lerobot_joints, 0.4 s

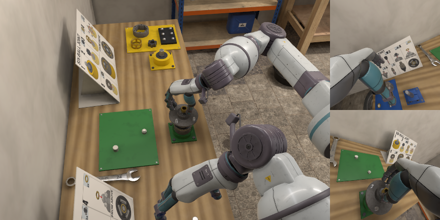R joints -28 86 79 132 60 -97 79, 558 -526 962, 2 -2 -100, 68 -74 3, 44, tips 16 21 154, 34 86 155, 9 86 155. L joints 149 25 -79 103 79 -98 76, 704 -56 1179, 0 0 -100, -100 0 0, 119, tips 21 14 152, 30 -130 154, 6 -130 154. Torso joints 281. Base. Camera 857 223 1876, -20 -62 -76, -96 30 1
{"right_j1.pos": -27.8, "right_j2.pos": 85.7, "right_j3.pos": 78.7, "right_j4.pos": 131.8, "right_j5.pos": 59.6, "right_j6.pos": -97.0, "right_j7.pos": 79.3, "right_grip.pos": 37, "right_thumb_x.pos": 15.9, "right_thumb_y.pos": 21.2, "right_thumb_z.pos": 154.2, "right_index_x.pos": 33.6, "right_index_y.pos": 85.7, "right_index_z.pos": 154.5, "right_middle_x.pos": 8.6, "right_middle_y.pos": 85.7, "right_middle_z.pos": 154.8, "left_j1.pos": 149.4, "left_j2.pos": 24.9, "left_j3.pos": -78.7, "left_j4.pos": 102.5, "left_j5.pos": 79.0, "left_j6.pos": -98.0, "left_j7.pos": 75.7, "left_grip.pos": 100, "left_thumb_x.pos": 21.5, "left_thumb_y.pos": 13.6, "left_thumb_z.pos": 151.9, "left_index_x.pos": 29.9, "left_index_y.pos": -129.6, "left_index_z.pos": 153.6, "left_middle_x.pos": 5.8, "left_middle_y.pos": -130.2, "left_middle_z.pos": 154.5, "t1.pos": 281.0, "forward.pos": 0.0, "left.pos": 0.0, "turn_left.pos": 0.0}

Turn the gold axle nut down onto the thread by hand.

{"right_j1.pos": -27.3, "right_j2.pos": 86.1, "right_j3.pos": 77.7, "right_j4.pos": 128.0, "right_j5.pos": 59.0, "right_j6.pos": -94.9, "right_j7.pos": 76.7, "right_grip.pos": 31, "right_thumb_x.pos": 24.3, "right_thumb_y.pos": 29.7, "right_thumb_z.pos": 153.4, "right_index_x.pos": 33.7, "right_index_y.pos": 86.0, "right_index_z.pos": 154.6, "right_middle_x.pos": 8.5, "right_middle_y.pos": 86.7, "right_middle_z.pos": 154.8, "left_j1.pos": 149.4, "left_j2.pos": 24.9, "left_j3.pos": -78.6, "left_j4.pos": 102.6, "left_j5.pos": 79.0, "left_j6.pos": -98.0, "left_j7.pos": 75.8, "left_grip.pos": 100, "left_thumb_x.pos": 21.5, "left_thumb_y.pos": 13.6, "left_thumb_z.pos": 151.9, "left_index_x.pos": 29.9, "left_index_y.pos": -129.6, "left_index_z.pos": 153.6, "left_middle_x.pos": 5.8, "left_middle_y.pos": -130.2, "left_middle_z.pos": 154.5, "t1.pos": 281.0, "forward.pos": 0.3, "left.pos": 0.2, "turn_left.pos": 0.0}
